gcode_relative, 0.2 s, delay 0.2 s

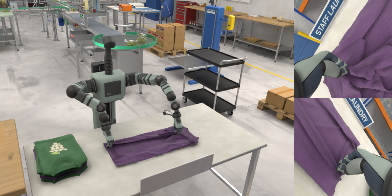R 551 -202 829, -16 0 -99, 99 1 -16, 0, tips 12 35 105, 18 44 106, 4 43 105, -11 39 103. L 654 280 850, -19 3 -98, -97 15 20, 0, tips 9 -34 104, 17 -39 105, 3 -42 106, -11 -39 102. Base. Camera 1994 -744 1925, -78 45 -43, 49 87 2

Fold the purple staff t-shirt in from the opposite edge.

T1 G91 G1 X1.0 Y0.2 Z-1.0 A0.2 B-1.4 C0.0 S37.2
T1 M100 (thumb) 0.1 -4.8 -1.1
T1 M100 (index) -0.1 4.5 -1.0
T1 M100 (middle) -0.5 2.8 -1.0
T1 M100 (ring) 0.4 -0.6 -1.5
T2 G91 G1 X0.8 Y-0.4 Z0.1 A0.0 B-1.2 C0.0 S37.1
T2 M100 (thumb) 1.7 5.2 -0.1
T2 M100 (index) 1.3 -5.5 -0.6
T2 M100 (middle) 0.9 -3.1 0.2
T2 M100 (ring) 0.4 -1.4 -0.6
